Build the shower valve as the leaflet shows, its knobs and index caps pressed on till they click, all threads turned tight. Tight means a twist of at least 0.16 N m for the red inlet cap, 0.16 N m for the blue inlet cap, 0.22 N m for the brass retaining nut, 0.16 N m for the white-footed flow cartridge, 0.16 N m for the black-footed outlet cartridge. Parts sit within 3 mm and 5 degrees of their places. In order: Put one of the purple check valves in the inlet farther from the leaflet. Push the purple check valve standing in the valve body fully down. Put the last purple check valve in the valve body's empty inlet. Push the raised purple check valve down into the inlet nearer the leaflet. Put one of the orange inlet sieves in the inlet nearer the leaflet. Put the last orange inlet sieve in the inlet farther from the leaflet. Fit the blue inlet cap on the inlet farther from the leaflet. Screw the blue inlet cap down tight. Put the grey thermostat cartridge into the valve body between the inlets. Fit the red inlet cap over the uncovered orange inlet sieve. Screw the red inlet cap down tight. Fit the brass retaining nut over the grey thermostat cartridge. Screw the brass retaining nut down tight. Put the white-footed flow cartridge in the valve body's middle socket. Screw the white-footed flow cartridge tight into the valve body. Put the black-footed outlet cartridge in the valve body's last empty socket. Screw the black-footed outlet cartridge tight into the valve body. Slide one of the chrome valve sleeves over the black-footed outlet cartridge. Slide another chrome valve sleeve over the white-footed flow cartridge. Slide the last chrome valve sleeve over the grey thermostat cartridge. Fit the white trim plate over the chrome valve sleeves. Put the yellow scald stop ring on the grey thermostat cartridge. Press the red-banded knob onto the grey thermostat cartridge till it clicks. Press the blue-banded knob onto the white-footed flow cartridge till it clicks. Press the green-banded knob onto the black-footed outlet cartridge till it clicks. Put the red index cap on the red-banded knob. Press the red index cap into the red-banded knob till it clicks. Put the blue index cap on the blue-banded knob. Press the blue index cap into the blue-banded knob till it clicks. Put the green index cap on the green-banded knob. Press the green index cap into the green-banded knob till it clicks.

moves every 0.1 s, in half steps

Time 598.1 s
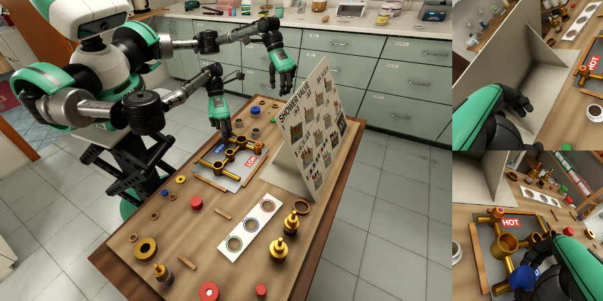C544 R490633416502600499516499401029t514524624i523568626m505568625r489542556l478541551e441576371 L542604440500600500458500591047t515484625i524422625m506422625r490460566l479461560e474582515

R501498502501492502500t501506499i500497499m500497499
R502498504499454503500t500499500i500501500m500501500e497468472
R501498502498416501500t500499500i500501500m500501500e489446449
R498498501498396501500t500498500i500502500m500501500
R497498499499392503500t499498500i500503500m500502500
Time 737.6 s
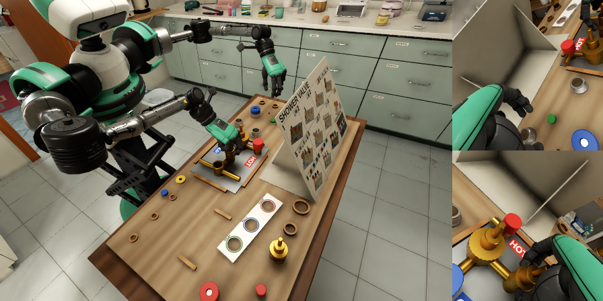C544 R493633389500600500587500451030t513522624i524567626m506568625r490541558l479540553e422567334 L537615455501600500458500591047t515485624i523423625m506422625r490460566l479461559e466573532

R502498504498606501500e563514578
R502498504498606501500
R500498504498606501500r500501499l500501499e551496584
R500498504498608501500e543482583
R502496504498584501500e531482567
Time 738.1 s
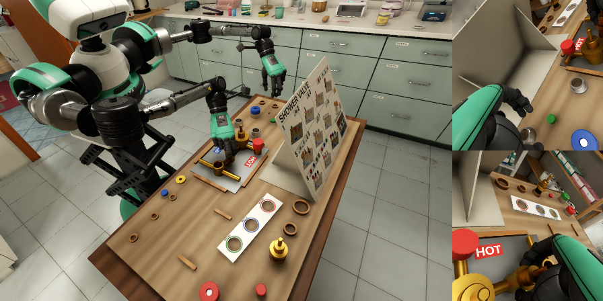C544 R493633389500600500509500400030t512523624i524567626m506568625r490542556l478541551e436567354 L537615455501600500458500591047t515485624i523423625m506422625r490460566l479461559e466573532

R502496504498542501500
hold
Rt507519496i498488497m500490496r499501499
hold
R500500500500500500500
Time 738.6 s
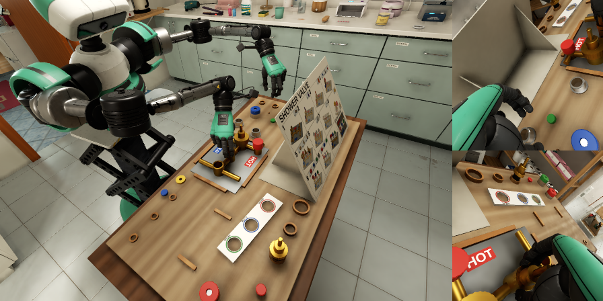C544 R493633389500600499490499400030t512523624i524568626m506568625r490543556l478541551e437567358 L537614455501600500458500591047t515485624i523423625m506422625r490460566l479461559e466573532

hold
hold
hold
R504498503t504512498i499493498m500494498
R502498504501492502500t501502500i500499500m500499500
R502498504501456502500t500499500i500501500m500501500
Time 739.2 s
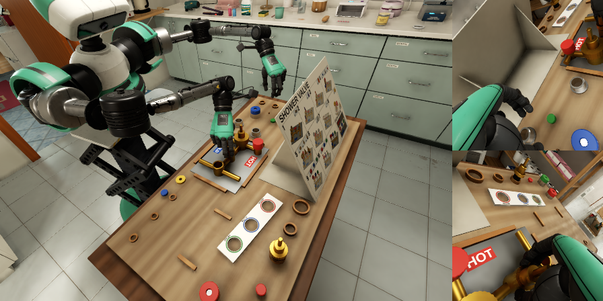C544 R493633389501600499491499400031t513522624i524568626m506569625r490543556l478542551e437567357 L537615455501600500458500591047t515485624i523423625m506422625r490460566l479461559e466573532

R504498503499418503500t500498500i500501500m500501500e477472456
R501498502499398503500t500498500i500502500m500501500
R498498501501396502500t500498500i500503500m500502500e459472434
R498500501500396500500t500494500i500508500m500506500r500498502l500499502
R498500501500396500500t501497500i500506500r500499503l500499503e442482427
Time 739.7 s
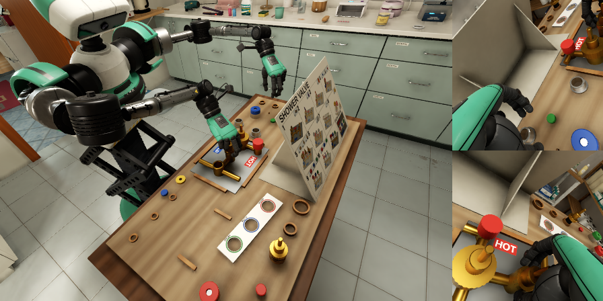C544 R494633390500600499571500430039t513519625i524573626m506573626r490542556l478541551e428560342 L537615455500600500458500591047t515485624i523423625m506422625r490460566l479461559e466573532

R498498501500394500500r500498507l501497504
R497498499501394502500t501501500l501499505
R497500499501396502500t501501500r500499503e443502446
R499500498503398501500r500500502l501500503e455486465
R501500497503410501500r500500502
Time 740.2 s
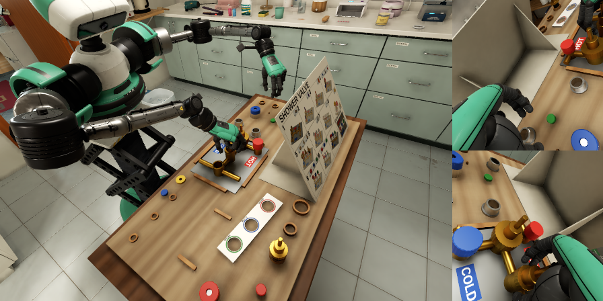C544 R493633390499600499598501519044t514517625i524577626m506577626r490540563l478539557e413558327 L537615455500600500458500591047t515485624i523423625m506422625r490460566l479461559e466573532

R504496498502424499500l500500502
R502500499502430499500r500500502
R502498499502430499500r500500502l500500501
R502498499500430500500e507568496
R502500499500428500500e513582504
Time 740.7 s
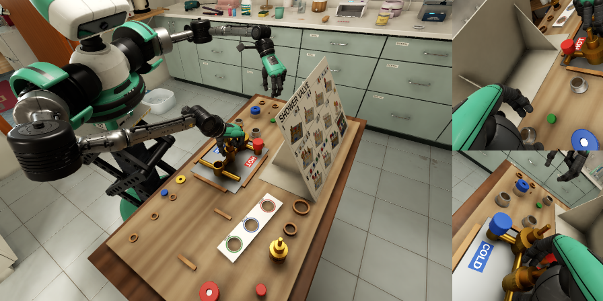C544 R493633390500600499566501575044t515517625i524577626m506577626r490540566l478539559e412566325 L537615455501600500458500591047t515485624i523423625m506422625r490460566l479461559e466573532

R499502498501416502500
R500500500500402500500
R498500501500394500500
R498498501500400500500
R501498502500436500500
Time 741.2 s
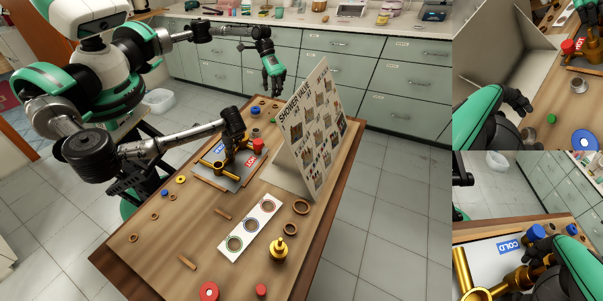C544 R493633389500600499494501600044t515517625i524577626m506577626r490540566l478539559e424578336 L537615455501600500458500591047t515485624i523423625m506422625r490460566l479461559e466573532

hold
hold
hold
hold
R500500500t500503500i499495500m500496500
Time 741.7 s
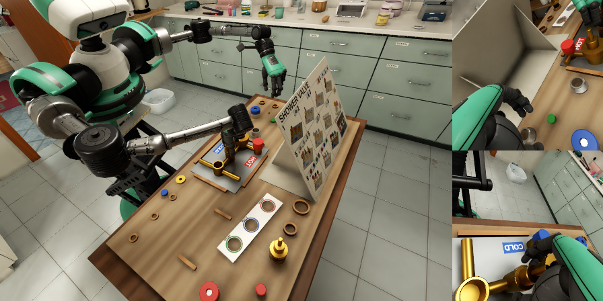C544 R493633390500600499476501597044t515517625i524577626m506577626r490540566l478539559e426578339 L537615455501600500458500591047t515485624i523423625m506422625r490460566l479461559e466573532

R499500498t500505500i499493500m500494500
Rt500505500i500492500m500494500
R499498498500508500500t500505500i500492500m500494500e496492493
R499498498499542498500t501500500i500497500m500494500e470488464
R499500498499580498500i500498499m500497500
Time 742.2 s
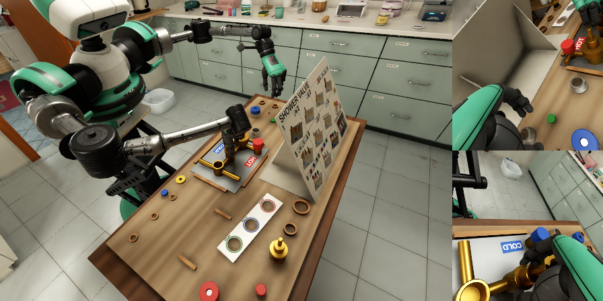C544 R493633389500600499482501598033t514521625i524570627m506570626r490540566l478539559e424577336 L537615455500600500458500591047t515485624i523423625m506422625r490460566l479461559e466573532

R499500498500600500500t501508498i499493498m500497498r500500499
R499498498502604499500t501516496i499489497m500494497r500500497l501500497e441468447
R499498498501596497500t501521495i498487497m500491496
R500496500501586497500t502519496r500500497
R500496500501580497500m499490497r500500497l501501497
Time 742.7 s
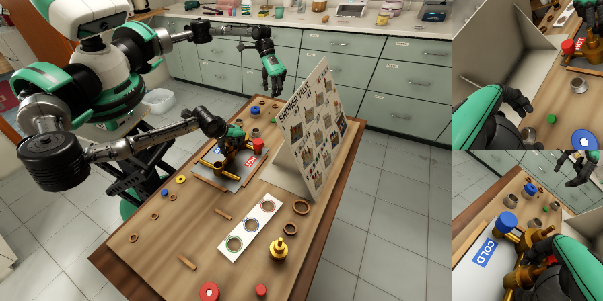C544 R493633389500600498568501573030t514523624i525568626m507569625r490540563l479539557e411569324 L537615455500600500458500591047t515485624i523423625m506422625r490460566l479461559e466573532

R500498500501578497500
R500498500502578499500r500500497
R500498500500584500500r500501497l500500498
R500498500500594500500
R500498500501600497500t503518495r500501497l500500498
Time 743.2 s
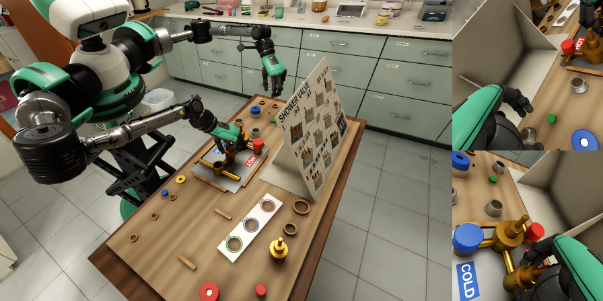C544 R493633390499600499599501515030t514523624i524568626m506569626r490541559l479540553e413566326 L537615455500600500458500591047t515485624i523423625m506422625r490460566l479461559e466573532

R500498500501604497500
R502498499499606498500e563504560
R503496501500606500500r500501499l500501499
R501496502500606500500
R500498500500606500500e556516577
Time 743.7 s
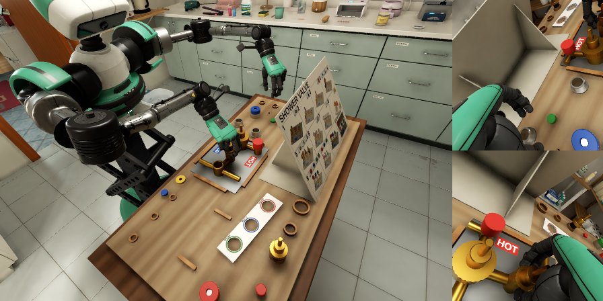C544 R493633389500600500570500428030t514522624i524567626m506568626r490542557l478541551e428569341 L537615455501600500458500591047t515485624i523423625m506422625r490460566l479461559e466573532

R500498500500606500500t503520495m500492497r499501499l500501499e552492581
R501496502500606500500e542480580
R501496502498584501500e530484566
R501496502500542500500
hold
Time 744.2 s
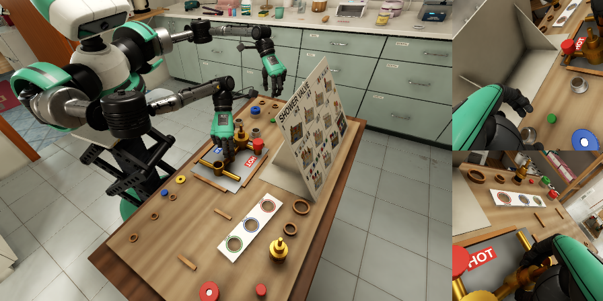C544 R493633389501600498492498400030t513523624i524567626m506568626r490543556l478542550e437567357 L538615455501600500458500591047t515485624i523423625m506422625r490460566l479461559e466573532

hold
hold
R501494502501500502500t502510498i499494498m500496498
R498494501504492503500t500499500i500499500m500499500
R498494501503456501500i500501500m500501500
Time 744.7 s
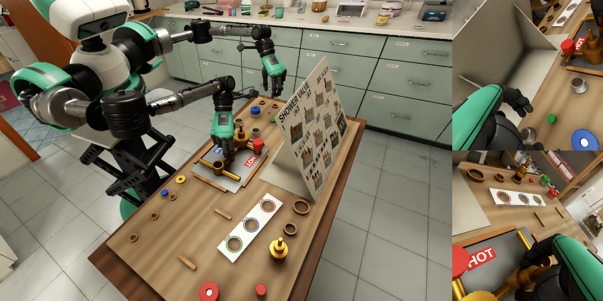C544 R493633389500600500493500400032t513522624i524568626m506569626r489543556l478542550e437567357 L538615455500600500458500591047t515485624i523423625m506422625r490460566l479461559e466573532

R500494500502416499500t500498500i500501500m500501500e473468449
R498498501500394500500t500498500i500502500m500502500
R498500501500390500500t500498500i500502500m500502500e453472427
R498502501500390500500t500495500i500508500m500506500r500500503l500499503
R498500501500390500500t501497500i499506499r500499504e439488426
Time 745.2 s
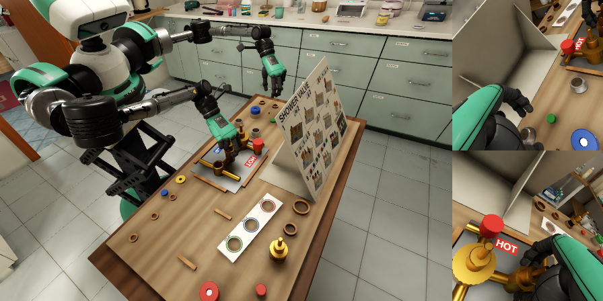C544 R493633390499600500574501433039t513518624i524572626m506573626r490543556l478542551e427560340 L537615455500600500458500591047t515485624i523423625m506422625r490460566l479461559e466573532

R497500499502390499500t501499500m501503499r500498507l501498506
R497498499503392501500l501499503e434494438
R499500498503400501500t501501500r500500504l501498503
R502500499502408499500t501500500r500500502l501499503e464488474
R499504498502414499500r500500502
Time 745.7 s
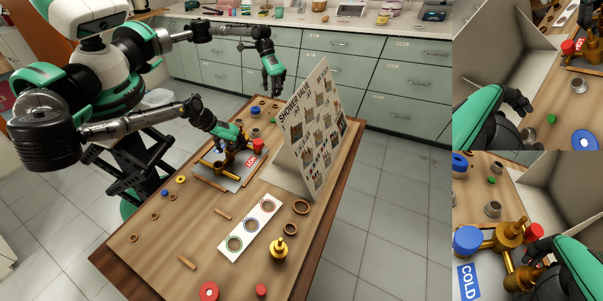C544 R493633390499600500598501522044t515517624i523577625m506576625r490541564l479539557e413558327 L537615455501600500458500591047t515485624i523423625m506422625r490460566l479461559e466573532

R501500497502422499500r500500502
R503498496503430501500l500500501
R502498499503428501500r500500501e504554495
R500500500502420499500e512586501
R500500500502416499500
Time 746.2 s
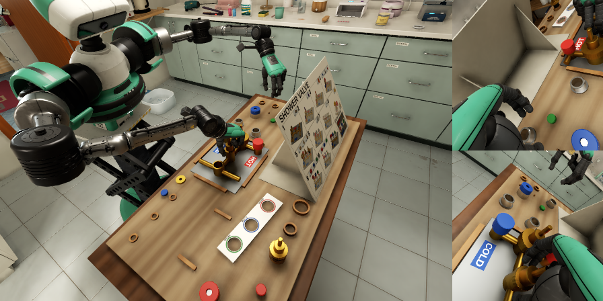C544 R493633390499600500561501580044t515517624i523577625m507576625r490541566l479539559e412569325 L537614455501600500458500591047t515485624i523423625m506422625r490460566l479461559e466573532

R501502497502406499500
R500500500500396500500
R499500503500390500500
R501498502502392499500
R500498500502426499500
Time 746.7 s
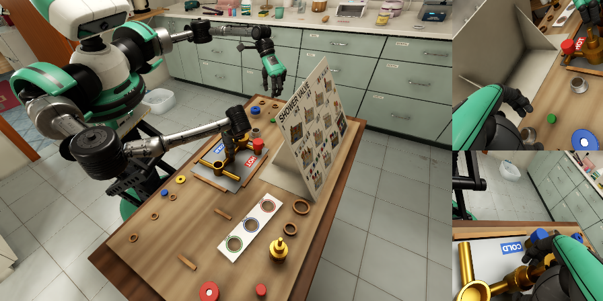C544 R493633389499600501473499596044t515517624i523577625m507576625r490541566l479539559e426579339 L538615455501600500458500591047t515485624i523423625m506422625r490460566l479461559e466573532

R498500501497468499500
R499500498497492499500
hold
hold
R501500502497502499500t500502500i500499500m500499500
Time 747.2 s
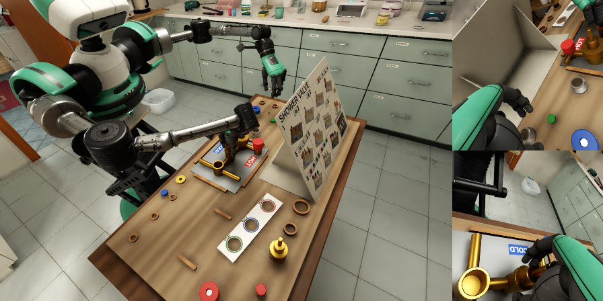C544 R493633389499600501459499591044t515517624i523577625m507576625r490541566l479539559e429579343 L537615455501600500458500591047t515485624i523423625m506422625r490460566l479461559e466573532

Rt500505500i500495500m500495500
R500500500
R500500500497502499500t500504500i500495500m500495500e499492498
Rt500504500i500496500m500495500e499492498
R500500500499508498500t500499500i500496500m500495500
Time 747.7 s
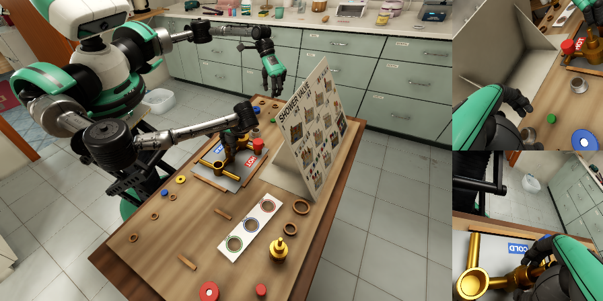C544 R493633389500600498460501592034t515521624i523571625m506571625r490541566l479539559e429578343 L537615455501600500458500591047t515485624i523423625m506422625r490460566l479461559e466573532

R500502500500544500500t500501500i500499500m500499500
R500502500500582500500t501512498i499496499m500496498r500500499l500501499e446496436
R498500496501602497500t502523494i499491498m499492497r500500497l501501498
R497498499501604497500t504529491i499487496m499488495l501501497
R498498501502598499500r500500497e445468450
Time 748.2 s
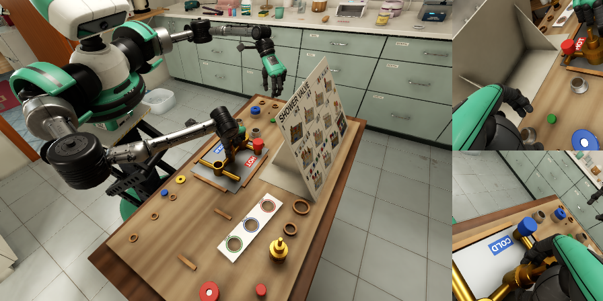C544 R493634389500600498527502596030t513524624i524570625m506569625r490541564l479540557e417576329 L537615455500600500458500591047t515485624i523423625m506422625r490460566l479461559e466573532

R499498503502592499500t505527491i498485496m500486495r500500497l501500498
R499496503501586497500l500500498
R497496504501582497500t506528491r500500497l500500498
R497498504502578499500
R497498504502580499500i498485496r500501497l500501498e504492503
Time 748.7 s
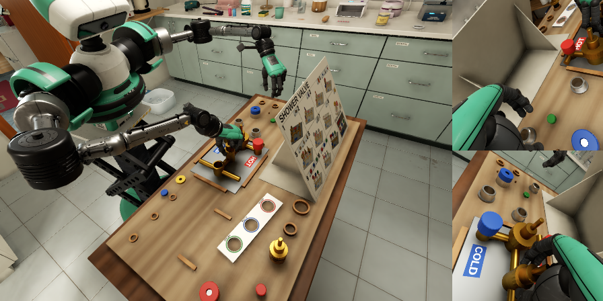C544 R493633389500600499587501549029t513524624i524569625m506568625r490541560l479540554e410567324 L537615455500600500458500591047t515485624i523423625m506422625r490460566l479461559e466573532

R500498504499586498500
R500498504499592498500
R500496504501600497500t506528491r500501498l500501498
R503496505501598497500e557502549
R503496505498582496500
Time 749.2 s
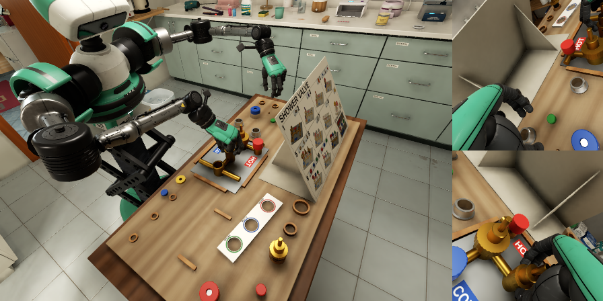C544 R493633389499600500597500476029t513524624i524569625m506568625r490542557l478541552e419568330 L537615455501600500458500591047t515485624i523423625m506422625r490460566l479461559e466573532

R503496505497564499500
R505496504499558498500
R505496504499556498500
R505496504499556498500t508529491r500501499e534504543
R504496503499556498500
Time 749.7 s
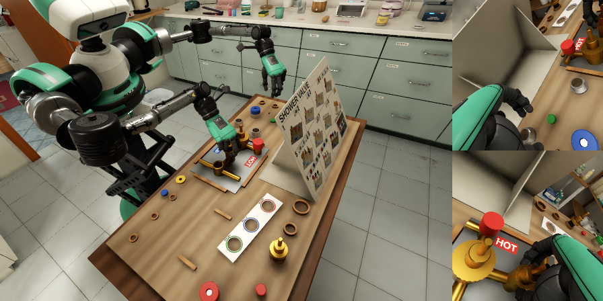C544 R493633389500600499564500423029t513524624i524569625m506568625r490542556l478542551e428570341 L537614455501600500458500591047t515485624i523423625m506422625r490460566l479461559e466573532

R504496503499556498500
R506496503499550498500
R506496503499538498500e519498533
R505496502499526498500
R505496502499520498500e510486520
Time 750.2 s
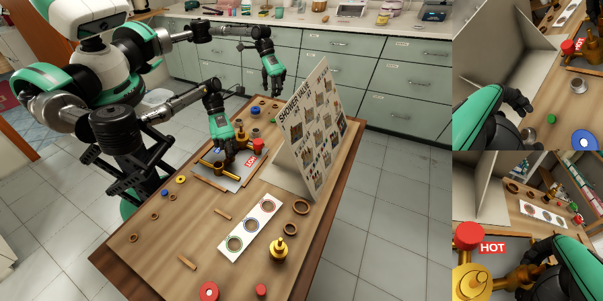C544 R493633389500600499532499405029t513524624i524569625m506568625r490543556l478542551e433571349 L537614455501600500458500591047t515485624i523423625m506422625r490460566l479461559e466573532

R505496502500518500500t509529491
R505496502500518500500e510486520
R505496502499524498500
R505496502499538498500e514488531
R505498502499552498500e517480541
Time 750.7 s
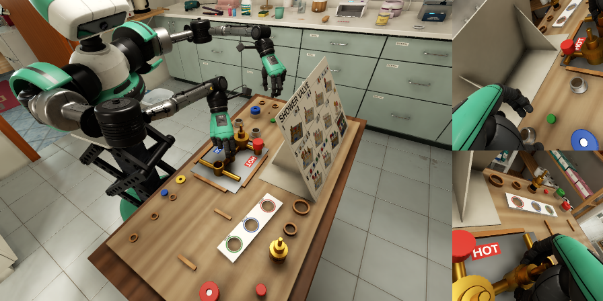C544 R492633389500600499508500400029t515524624i524569625m506568625r490543556l478542551e436569354 L537614455501600500458500591047t515485624i523423625m506422625r490460566l479461559e466573532

R507498501499556498500e517474545
R507498501499556498500e517480545
R506496499499556498500e514490540
R506496499499548498500e510496533
R506496499500528500500
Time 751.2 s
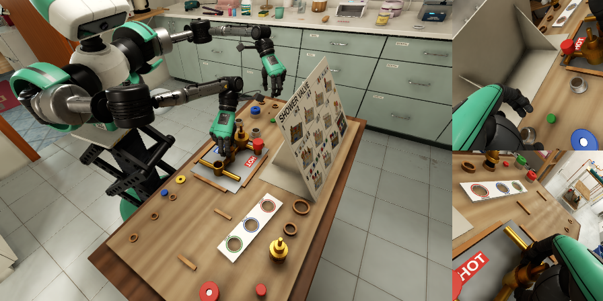C544 R493633390500600499464499407029t515524624i524570625m506568625r490543556l478542551e439565364 L537615455501600500458500591047t515485624i523423625m506422625r490460566l479461559e466573532

hold
Rt508528491i497484495
hold
R502500499500500500500
hold
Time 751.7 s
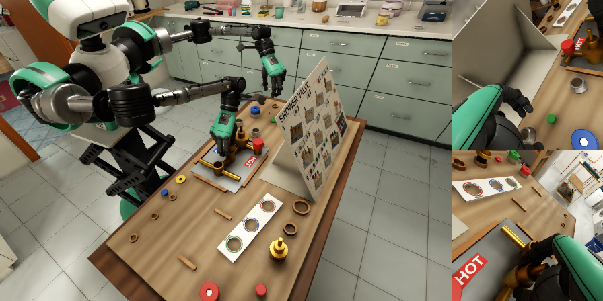C544 R493633390500600500457500410030t516524624i523570625m506568625r490543556l478542551e439565364 L537614455501600500458500591047t515485624i523423625m506422625r490460566l479461559e466573532

R502500499
Rt504528490m500488495
Rt503520494i499488497m500492497
R505498497t501506499i500497499m500498499
R507496496497492499500t500499500i500501500m500501500
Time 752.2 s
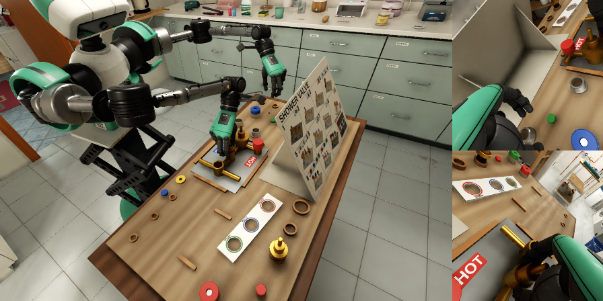C544 R493633390500600500457500410031t517523624i523571625m506568625r490543556l478542551e439565364 L537615455501600500458500591047t515485624i523423625m506422625r490460566l479461559e466573532

R507496496497460499500t500499500i500501500m500501500
R505496497499428498500t501498500i500502500m500501500
R502498499500412500500t501498500i500502500m500501500e480462457
R500498500498410501500t500494500i500506500m500506500r500499502l500499501
R498498501498410501500t499495500i500504500m501507500r500498504l500499504
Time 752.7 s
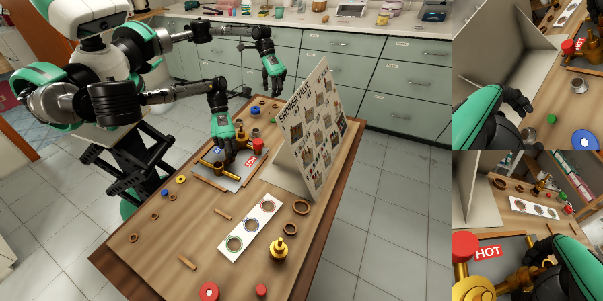C544 R494633389501600499524499403041t517518624i523576625m506574625r490542557l478541551e435558356 L537615455501600500458500591047t515485624i523423625m506422625r490460566l479461559e466573532

R498500501500410500500t498497500i501502500m501505500r500499503l500499503e466474443
R500500500501412502500t498500500r500499506l501499505
R500498500501412502500m500499500
R499498498500412500500l500500503e453488441
R497498499500420500500r500500502l500500502
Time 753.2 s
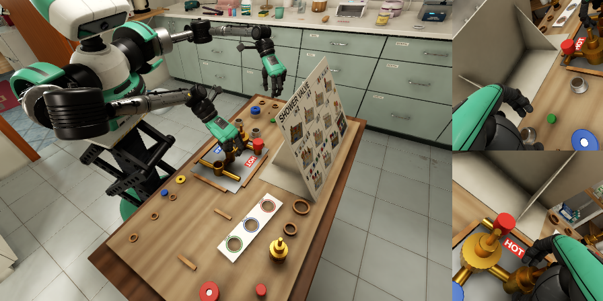C544 R493633390500600499588499452044t515517624i524577625m506576625r490541563l478540557e425553340 L537615455500600500458500591047t515485624i523423625m506422625r490460566l479461559e466573532

R497498499500450500500r500500502
R500498500
Rr500500502l501500501
hold
Rt500504500i500496500m500496500
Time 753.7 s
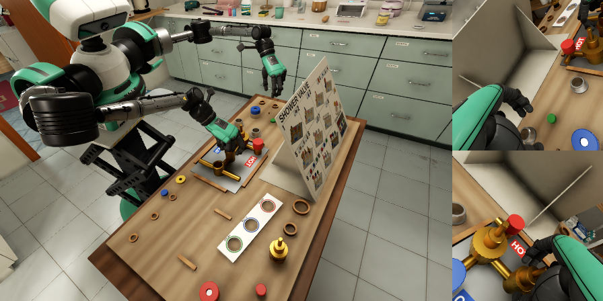C544 R493633390500600499594499465044t515517624i524577625m506576625r490541566l479540559e421553336 L538615455501600500458500591047t515485624i523423625m506422625r490460566l479461559e466573532

R499500498t500505500i500495500m500495500
Rt500505500i500495500m500495500
R499500498500502500500t500505500i500495500m500495500
Rt500499500i500495500m500495500
R500502500501502502500i500495500m500494500
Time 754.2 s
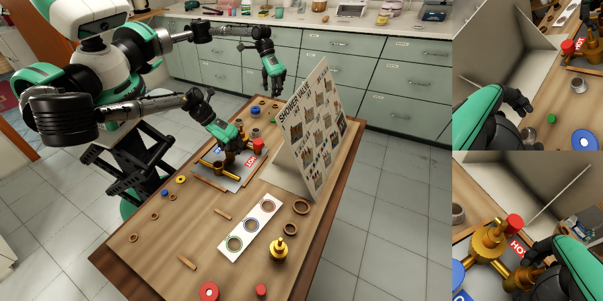C544 R493633389500600499593500464034t515520625i524569626m506569626r490541566l479540559e421553336 L537615455501600500458500591047t515485624i523423625m506422625r490460566l479461559e466573532

R500502500503506501500t500508498i500497499m500497498r500499499
R497500499502524499500t501520495i499493498m500493497r500500497l500500498e514496518
R496500502500544500500t503530491i498489496m499489495
R498500501498554501500t503530491i498487496m499487495r500500497l500500497
R500500500500556500500m499486495r500500497
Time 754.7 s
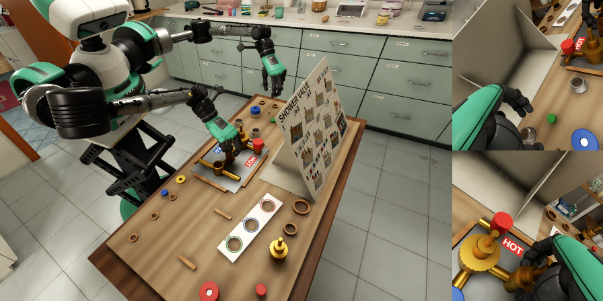C544 R493633390500600500577500436030t513523624i524568625m506569625r490540563l479540556e425554341 L537615456501600500458500591047t515485624i523423625m506422625r490460566l479461559e466573532

R499498498500556500500t505528492l501501498e529506539
R499498498500556500500t508528491r500500497l501501498
R499500498500556500500r500500497l500501498
R499500498500556500500
R500500500498558501500t511528491r500501497l500500498e523510540
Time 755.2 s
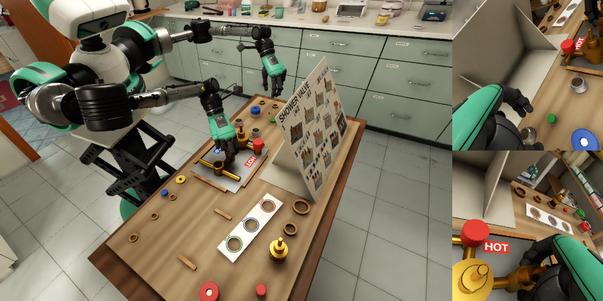C544 R493633389500600500536500407029t509524624i525568625m506569625r490540559l479541554e432557350 L537615455501600500458500591047t515485624i523423625m506422625r490460566l479461559e466573532

R500500500499554503500
R500498500500540500500t513528491i497487496l500501498
R499498498500526500500t515528491m499485494r499501499
R500500500500494500500t517528491l500501499
Rt517528491i497486496m500488495r499501499
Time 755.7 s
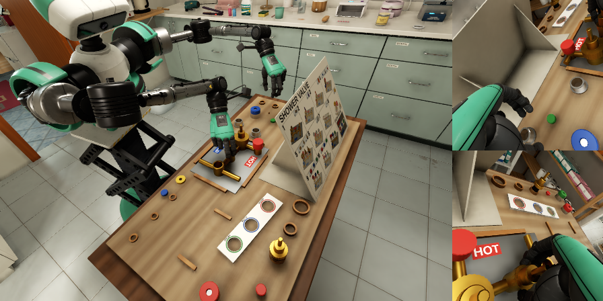C544 R493633389500600500515500401028t509524624i525568625m505567625r490542557l478542551e435559355 L537614455501600500458500591047t515485624i523423625m506422625r490460566l479461559e466573532

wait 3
R501500502500500500500t516528491r500501500
hold
R503500501
hold
Rt513523493i497487496m500491496
R505500502t505509499i499495499m500496499
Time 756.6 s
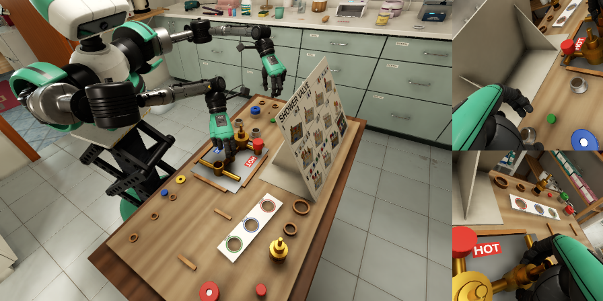C544 R492633389499600499518500402028t512524624i525569625m506567625r490543556l478542551e435559354 L537614455501600500458500591047t515485624i523423625m506422625r490460566l479461559e466573532

R507500501t500499500i500501500m500501500
Rt500499500i500501500m500501500
R505496502500498500500t501499500i500502500m500502500
R504476503t501499500i500503500m500502500
R503448501t502496500i500505500m500505500r500499501l500500501
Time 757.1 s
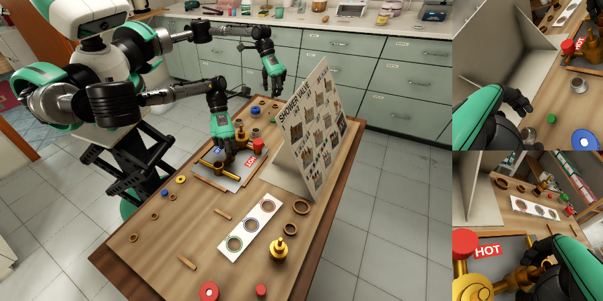C544 R493633389499600499519500402034t511521624i524571625m506570625r490543556l478542551e435558355 L537615455501600500458500591047t515485624i523423625m506422625r490460566l479461559e466573532

R500416500t503490500i500510500m500511500r500498503l501498503
R500398496500498500500t503491500m500511500r500497504l501497504e482450491
R510404468500484500500t502495500i499505500m500507500r500499506l500499504e469448471
R523426432500470500500l500500503e457462448
R531460403500460500500r500499503l500500503e450486429
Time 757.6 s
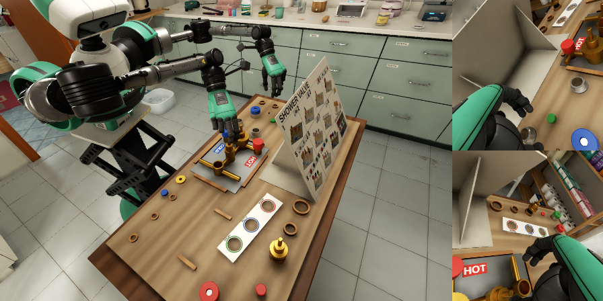C544 R496609382500600500530500404054t514512624i524581625m506581625r490540562l478540556e428547348 L537615456500600500458500591047t515485624i523423625m506422625r490460566l479461559e466573532

R537486388502454499500r500500502e446498427
R536504384500452500500r500500502l500500502
R537508386500450500500r500500502
R537512386500450500500r500500502l501500501
R539512385501452497500e452526451
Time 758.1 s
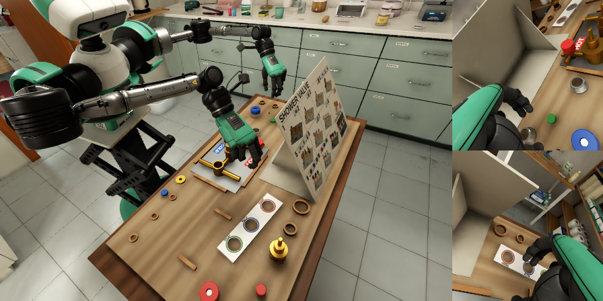C544 R504608355499600500564501423054t515512624i524581625m506581625r490540565l478540559e414551330 L537615455501600500458500591047t515485624i523423625m506422625r490460566l479461559e466573532

R539514385501452497500e463526463
R539514385501450497500e469526471
R538512383499450498500
R537514384499452498500
R537516390501454497500
